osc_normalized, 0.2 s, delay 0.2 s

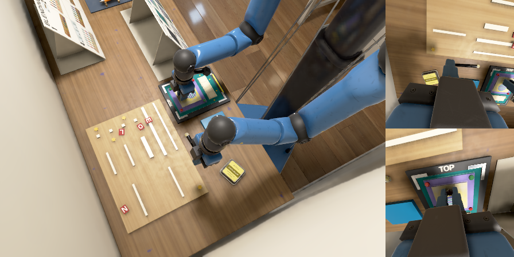R 414 -157 39, 0 0 -100, 2 -100 0, 15. L 502 131 135, 21 -1 -98, -4 -100 0, 0. Base. Camera 686 328 1022, -23 -32 -92, -89 45 6

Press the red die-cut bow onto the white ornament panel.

[0.025, 0.003, 0.034, 0.000, -0.009, 0.028, 0.67, 0.000, 0.000, 0.000, 0.000, 0.000, 0.000, 0.99, 0.000, 0.000, 0.000]
